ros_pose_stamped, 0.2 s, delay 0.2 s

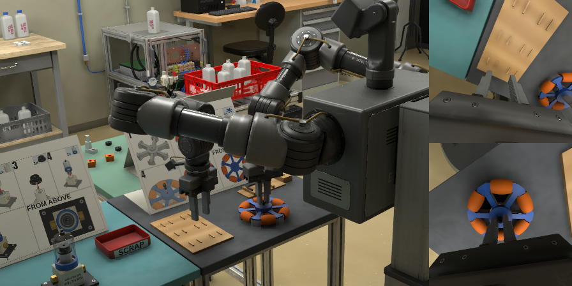R 426 31 893, 0 0 -100, 30 95 0, 12. L 429 266 931, 0 0 -100, 20 -98 0, 37. Base. Camera -805 1187 1697, 73 -58 -34, -64 -77 -5
right_pose: {position: {x: 0.4259, y: 0.0308, z: 0.8931}, orientation: {x: -0.154, y: -0.988, z: -0.001, w: 0.001}}
right_gripper: {position: 0.0119}
left_pose: {position: {x: 0.4293, y: 0.2659, z: 0.9313}, orientation: {x: -0.995, y: -0.098, z: 0.001, w: 0.001}}
left_gripper: {position: 0.0366}
base: {forward: 0.0000, left: 0.0000, turn_left: 0.000}

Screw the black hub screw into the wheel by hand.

right_pose: {position: {x: 0.4261, y: 0.0309, z: 0.8930}, orientation: {x: -0.592, y: -0.806, z: 0.000, w: 0.001}}
right_gripper: {position: 0.0001}
left_pose: {position: {x: 0.4293, y: 0.2657, z: 0.9314}, orientation: {x: -0.995, y: -0.098, z: 0.001, w: 0.001}}
